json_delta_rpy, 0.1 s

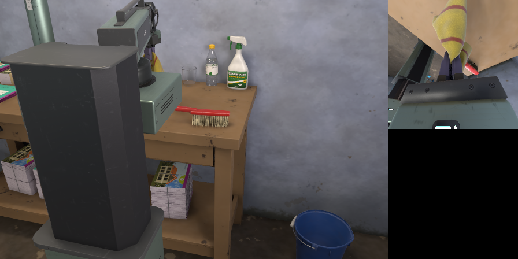R 566 141 1132, 0 0 -100, 87 -50 0, 3. Base. Camera -811 -435 1525, 86 24 -45, 26 -97 -2

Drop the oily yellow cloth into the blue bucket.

{"arm": {"grip": 0.06}, "base": {"forward": 0.0, "left": -27.9, "turn_left": 0.0}}
